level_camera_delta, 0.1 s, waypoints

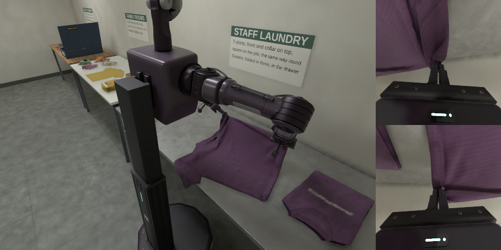R 482 706 892, 42 71 56, -80 -1 60, 3. L 210 704 1247, 69 71 12, -17 0 99, 4. Base. Camera 1693, -2 54 84, 100 4 0

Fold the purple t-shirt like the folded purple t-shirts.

R520527526500498499497 L515527519500502499496 B500500500
